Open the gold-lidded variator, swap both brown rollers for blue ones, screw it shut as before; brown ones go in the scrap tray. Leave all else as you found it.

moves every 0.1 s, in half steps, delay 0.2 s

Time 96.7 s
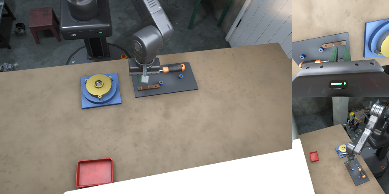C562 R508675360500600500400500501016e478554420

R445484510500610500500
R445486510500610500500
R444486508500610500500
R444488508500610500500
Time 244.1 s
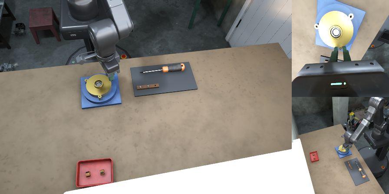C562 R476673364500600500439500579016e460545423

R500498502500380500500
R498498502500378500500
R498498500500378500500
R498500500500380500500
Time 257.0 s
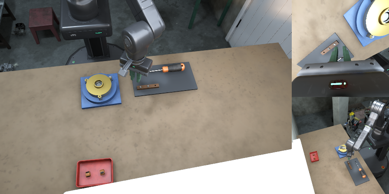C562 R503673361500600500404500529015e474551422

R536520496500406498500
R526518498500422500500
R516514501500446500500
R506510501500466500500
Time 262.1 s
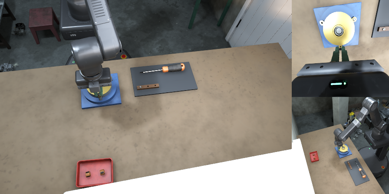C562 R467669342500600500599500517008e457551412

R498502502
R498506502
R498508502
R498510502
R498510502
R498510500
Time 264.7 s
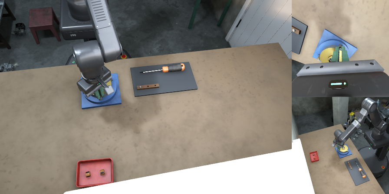C562 R468673342500600500424500435008e458552410

R497500503500620500500
R497500503500620500500
R498500502500622500500
R498500502500622500500
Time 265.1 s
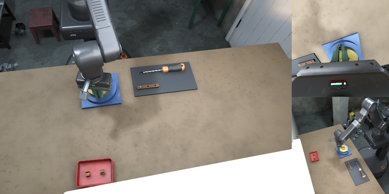C562 R467673342500600500405500530008e457552410

R498500502500620500500
R498500502500620500500
R498500502500620500500
R498500502500620500500
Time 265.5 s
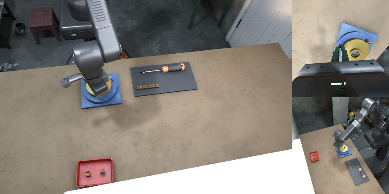C562 R467673342500600500454500589008e457552410

R498500502500622500500
R498500502500622500500
R498500502500612500510
R498500500500570500508
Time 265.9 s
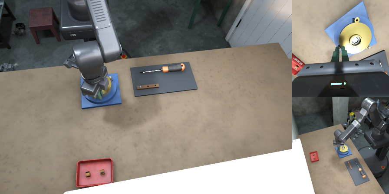C562 R467673342500600500551500586008e457552410

R498500500500526500500
hold
hold
hold
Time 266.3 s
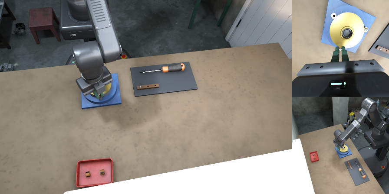C562 R467673342500600500582500557008e457552410

hold
hold
R500498502500450500500
R500498502500400500500
R500498502500380498500
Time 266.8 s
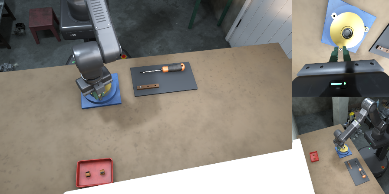C562 R467673342500600500573500568016e457553410

R498498502500380498500
R498498500500380500500
R498498500498380500500
R500498502500380500500
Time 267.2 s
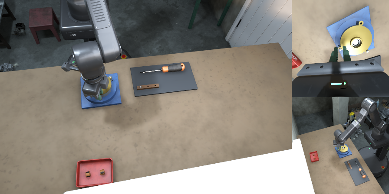C562 R467673342500600500505500600016e457552410

R500498502500380500500
R500500502500378500500
R498500502500378500500
R498498502500380500500
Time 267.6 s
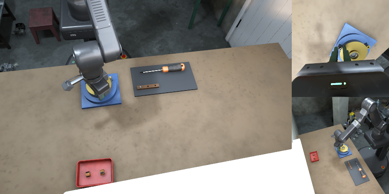C562 R468673342500600500425500566016e457552410

R498498500500380500500
R500498500500380500500
R500498502500380500500
R498498502500378500500
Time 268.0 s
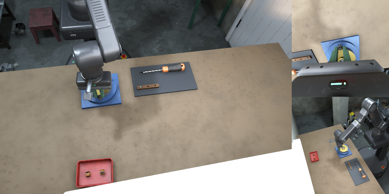C562 R467673342500600500404500471016e457552410

R498498502500378500500
R498500500500380500500
R500500500500380500500
R500498502500380500500
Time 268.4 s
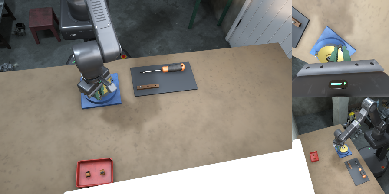C562 R467673342500600500453500412016e457552410

R500498502498380500500
R498498502498378500500
R498498502500378500500
R498498502500380500500
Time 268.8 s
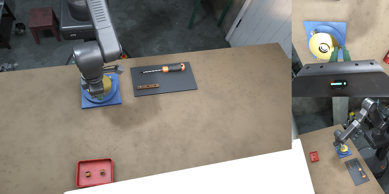C562 R468673342500600500539500408016e458552410

R500500500500380500500
R500498500500380500500
R500498502500388500485
R498498502500428500500
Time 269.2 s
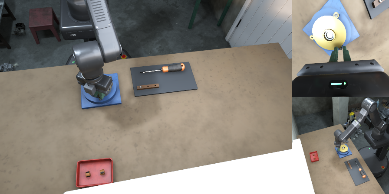C562 R468673342500600500596500474016e458552410

hold
hold
R498500500500508500500
R498500500500550500500
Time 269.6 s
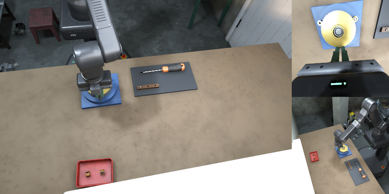C562 R468673342500600500599500516008e458552410

R498500502500596500500
R498500502500616500500
R498500502500620500500
R498500502500620500500
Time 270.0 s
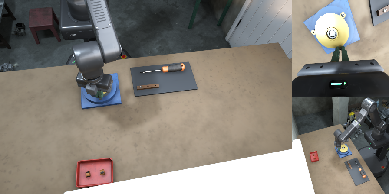C562 R468673342500600500595500470008e457553410

R498500502500620500500
R498500502500620500500
R498500502500622500500
R498500502500622500500
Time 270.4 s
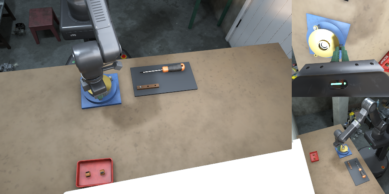C562 R468673342500600500536500407008e457552410

R498500502500620500500
R498500502500620500500
R498500502500620500500
R498500502502620500500
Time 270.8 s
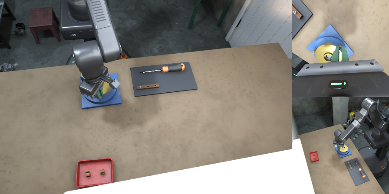C562 R468673342500600500440500420008e457552410

R498500502502622500500
R498500500500622500500
R498500500500620500500
R498500500500620500500
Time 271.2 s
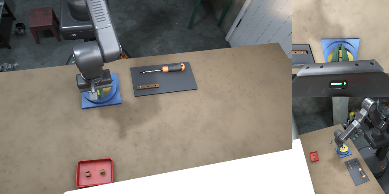C562 R468673342500600500401500486008e457552410

R498500500500620500500
R498500502500620500500
R498500502500622500500
R498500502500622500500
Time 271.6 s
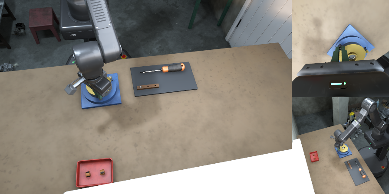C562 R468673342500600500427500568007e458553410

R498500500500620500500
R498500500500620500500
R498500500500622500500
R498498502500622500500
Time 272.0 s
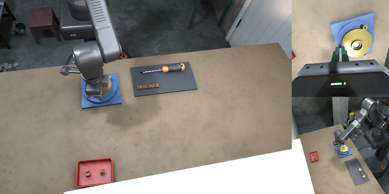C562 R468673342500600500508500600007e457552410

R498498502500612500510
R498498502500570500508
R498498500500526502500
hold
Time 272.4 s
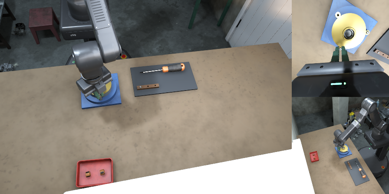C562 R468673342501600500579499561008e457552410

hold
R500500502
hold
hold
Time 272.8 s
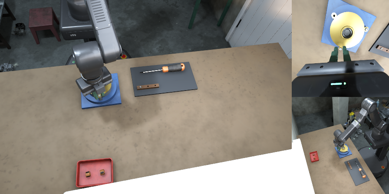C562 R467673341500600500582500557016e457553410

hold
R498498502500450498500
R498498502500400498500
R498498502500382500500
R500498502498380500500
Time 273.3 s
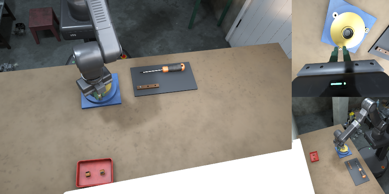C562 R467673342500600500566500576016e457552410

R500498500500378500500
R500498500500378500500
R498500500500380500500
R498500502500380500500
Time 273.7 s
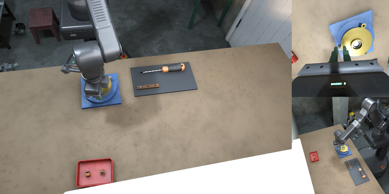C562 R468673342500600500493500600016e458552410

R498498502500380500500
R500498502500380500500
R500498502500378500500
R500498502500378500500
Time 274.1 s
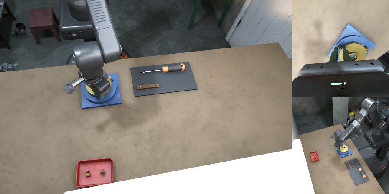C562 R467673342500600500418500557016e458553410

R498498502500380500500
R498498502500380500500
R498500500500380500500
R500500500500380500500
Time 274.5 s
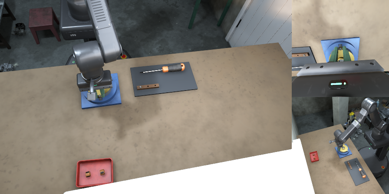C562 R468673342500600500404500471016e458552410

R500498502500378500500
R498498502500378500500
R498498502500380500500
R498500502500380500500
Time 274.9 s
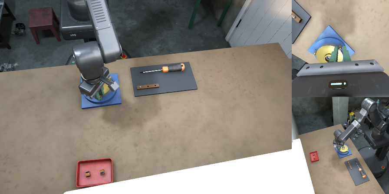C562 R468673342500600500474500403016e458553410

R500498502500380500500
R500498502500380500500
R500498500498378498500
R498498500500378498500
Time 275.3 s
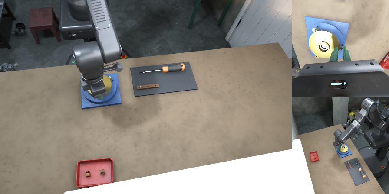C562 R468673342500600501549501413016e458553410

R498498502500380500500
R498500502500388500485
R498500502500430500500
R498498500500474500500
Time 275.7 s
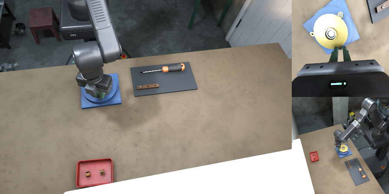C562 R468673342500600500599500485016e458553410

hold
hold
hold
R500498500498508500500
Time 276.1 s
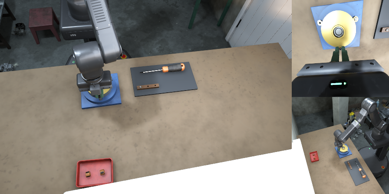C562 R468673342500600501599500517008e458553410

R500498500498550500500
R500498502500596500500
R500498502500616498500
R498498502500620500500
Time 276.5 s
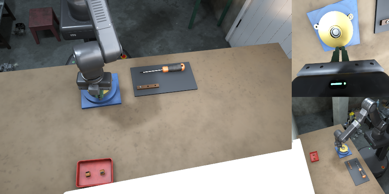C562 R468673342500600500600500491008e458553410

R498498502500620500500
R498498502500620500500
R500498502500620500500
R500498502500622500500
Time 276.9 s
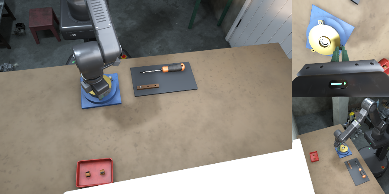C562 R468673342500600500556500417008e458553410

R498498500500622500500
R498498500500620500500
R498498502500620500500
R500498502500620500500
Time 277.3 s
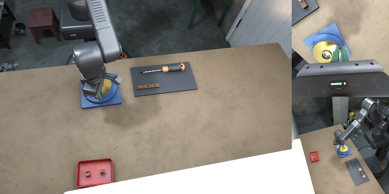C562 R468673342500600500459500409008e457553410

R500498502500620500500
R500498502500622500500
R498498502500622500500
R498498502500620500500
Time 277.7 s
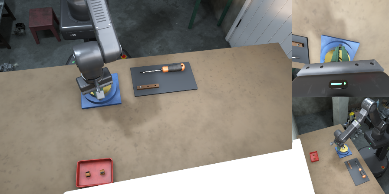C562 R468673342500600500407500464008e458553410

R498498502500620500500
R498498502500620500500
R498498502500622500500
R500498502500622500500
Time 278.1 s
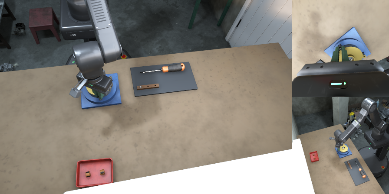C562 R468673342500600500414500551008e458552410

R500498502500620500500
R498498502500620500500
R498498500500620500500
R498498502500620500500
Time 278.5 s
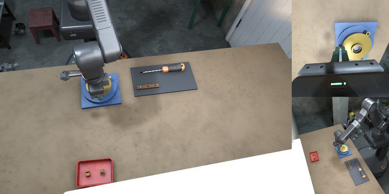C562 R468673342500600500497500600008e458553410

R500498502500622500500
R500498502500614500510
R498498502500570500508
R498498500500526500500
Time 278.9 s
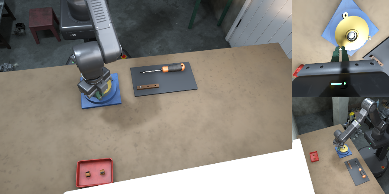C562 R468673342500600500569500573008e458553410

hold
hold
hold
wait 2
R500498502498450500500
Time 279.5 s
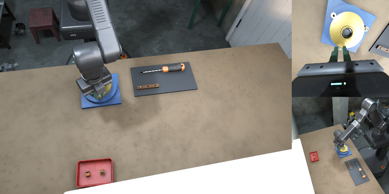C562 R468673341500600500582500557016e458553410

R500498502498400500500
R500498502500380500500
R498500502500380500500
R498500502500380500500
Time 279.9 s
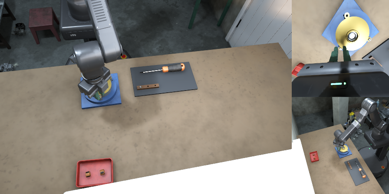C562 R468673342500600500537500593016e458553410

R498498502500378500500
R500498500500378500500
R500498500500380500500
R498498502500380500500
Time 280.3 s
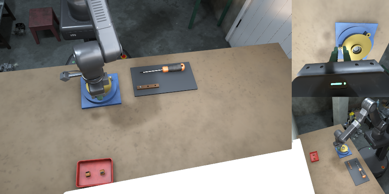C562 R468673342500600500460500592016e458552410

R498498502500380500500
R498500502500380500500
R500500500500378500500
R500498502500378500500
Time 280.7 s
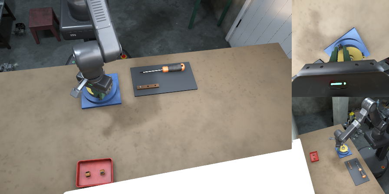C562 R468673342500600500404500527016e458552410

R498498502500380500500
R498498502500380500500
R498498500500380500500
R500498500500380500500
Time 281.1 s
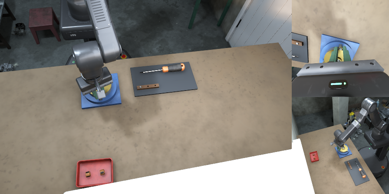C562 R468673342501600500426500432016e457552410

R498500502498378500500
R498500502498378500500
R498498502500380500500
R500498500500380500500
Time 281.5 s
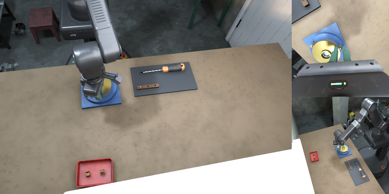C562 R468674342500600500496500400016e457553410

R500498502498380500500
R500498502498380500500
R498498502500378500500
R498500500500378500500
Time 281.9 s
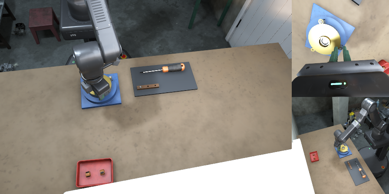C562 R468673342500600500575500434016e458553410

R498498500500388500485
R500498502500430500500
R500498502500474500500
hold
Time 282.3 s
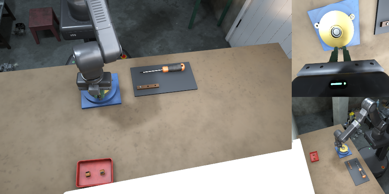C562 R468673341500600500599500512016e458553410

R498500502500508500500
R498500502500550500500
R498500502500596500500
R498500502500618500500
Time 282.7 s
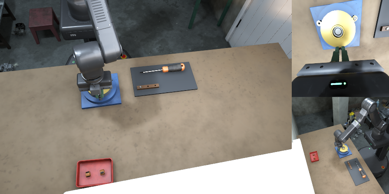C562 R468673342500600500599500510008e458553410

R498500502500620500500
R498500502500620500500
R500500502500620500500
R500500502500620500500
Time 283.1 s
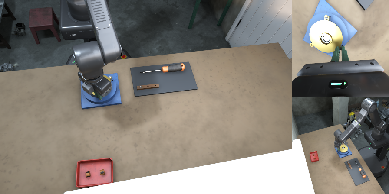C562 R468673342500600500573500432008e458553410

R500500502500620500500
R498500502500622500500
R498500502500622500500
R498500502500620500500
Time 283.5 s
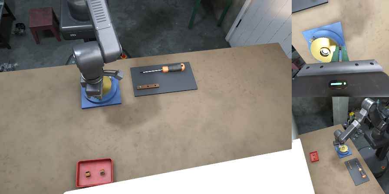C562 R468673342500600500492500400008e458553410

R500500502500620500500
R500500502500620500500
R500500500500622500500
R498500500500622498500
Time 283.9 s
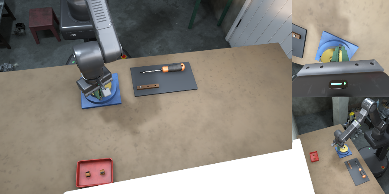C562 R468673342500600500417500444008e458553410

R498500500500620498500
R498498502500620500500
R500498502500620500500
R500500502500620500500
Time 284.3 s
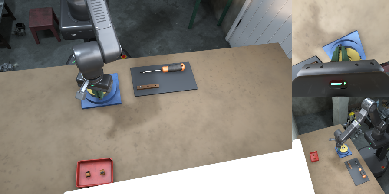C562 R468674342500600500405500530008e458553410

R498500502500622500500
R498500502500622500500
R498500502500620500500
R498500502500620500500
